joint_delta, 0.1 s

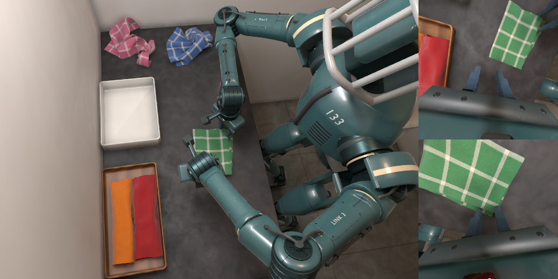R joints 62 39 -83 126 67 -93 54, 317 -110 45, -1 2 -100, 51 -86 -2, 28. L joints 111 28 -123 103 -69 52 -25, 445 64 124, 1 -24 -97, -100 -3 0, 34. Torso joints 324. Camera 511 372 1063, -12 -40 -91, -99 15 6

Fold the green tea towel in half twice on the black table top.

R490495509498493494573500
